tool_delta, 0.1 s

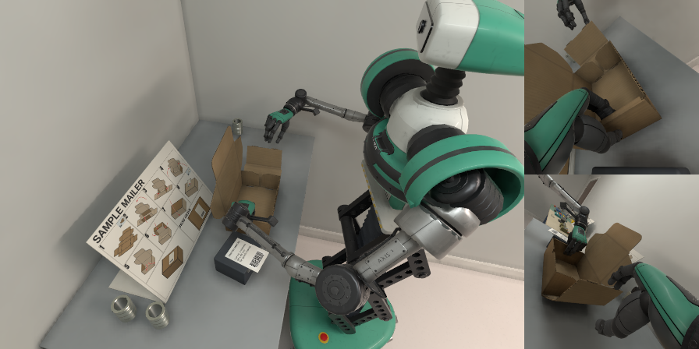R 60 730 967, -36 82 -44, -54 -57 -62, 62, tips 15 8 124, 24 86 126, 6 85 125, -10 40 66, -21 39 60. L -33 826 612, -1 100 7, -14 7 -99, 5, tips 16 -33 124, 23 -53 123, 6 -53 123, -10 -44 55, -22 -42 51. Base. Camera 878, 1 69 72, 100 -2 0

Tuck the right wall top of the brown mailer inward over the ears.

R498492513500500500501t500500500i500501500m500500500r500500500l500500500 L502501513500503499495t501478492i500502499m499504498r500501501l500500500 B500500500
